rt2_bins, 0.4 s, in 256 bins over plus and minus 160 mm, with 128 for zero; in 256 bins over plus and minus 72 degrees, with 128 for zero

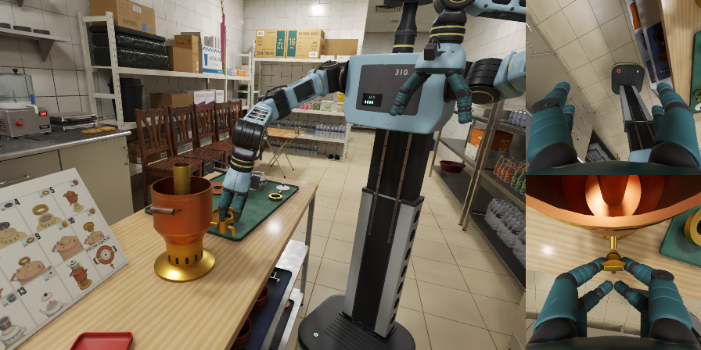R 610 -156 172, 11 -15 -98, -81 -58 0, 14, tips 19 -15 131, 19 15 131, -19 8 129, -19 -8 129. L 361 196 464, 0 0 -100, 0 -100 0, 112, tips 19 66 131, 19 -66 131, -19 -66 131, -19 66 131. Base. Camera 1055 381 510, -69 -66 -31, -70 71 5

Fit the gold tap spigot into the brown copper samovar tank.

0 128 127 125 128 128 128 255 128 129 128 128 127 128 128 127 128 128 129 128 128 128 128 128 128 128 0 128 128 128 128 128 128 128 128 128 128 128 128 128 128 128
